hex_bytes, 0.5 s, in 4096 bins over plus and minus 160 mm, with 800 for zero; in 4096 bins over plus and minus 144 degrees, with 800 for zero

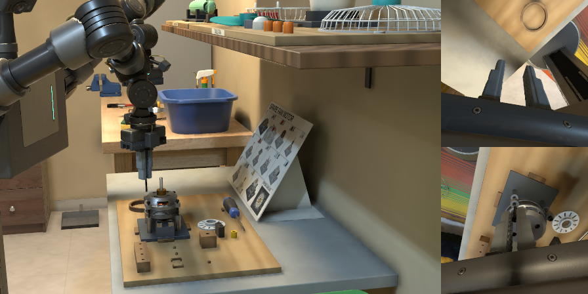R -196 404 1468, 0 100 0, 70 0 72, 8. L -222 277 1690, 0 100 0, -75 0 -66, 27. Base. Camera 558, 0 22 97, 100 1 0

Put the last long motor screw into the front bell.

7FA7FB85580E8087F9FFF800800800800800800C1E800800800
